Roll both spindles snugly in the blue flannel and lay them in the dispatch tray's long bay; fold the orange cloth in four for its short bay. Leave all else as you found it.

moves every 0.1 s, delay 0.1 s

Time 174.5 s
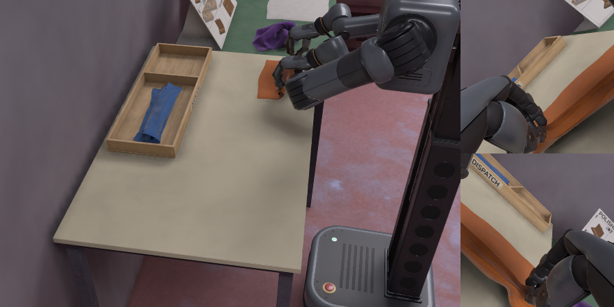C541 R554769704474596511405472513000t516532623i523546623m506547624r487548621e674711675 L544768656471596501591528470000t517457621i524443624m506444623r487447621e547713564

R505511499500500502500 L505511499
L502503500500500501500
L500500500
hold
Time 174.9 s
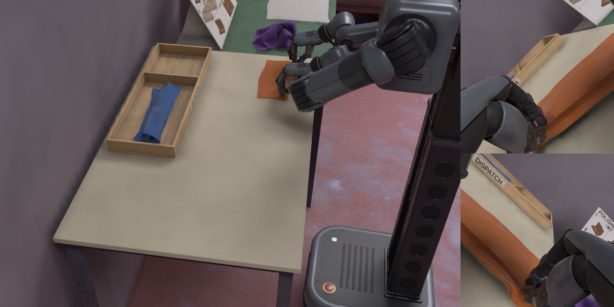C541 R557774704470595512406469512000t516532623i523546623m506547624r487548621e675712671 L546773656468595502590531470000t517457621i524443624m506444623r487447621e549715565

hold
hold
R491485502500500497500 L490486502499500497500
R481471504499500494500 L480471504499500494500
R476466505498500493500 L476466505499500493500
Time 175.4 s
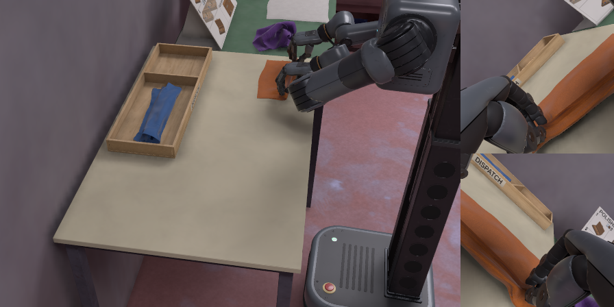C541 R555771704472595512405471512000t516532623i523546623m506547624r487548621e674712673 L544771656470595502591529470000t517457621i524443624m506444623r487447621e548714564

R475467505498500493500 L475466505498500493500
R475468506499500493500 L474468506498500493500
R474470507499500494500 L473470506499500494500
R472472507499500495500 L471472506499500496500e489484501
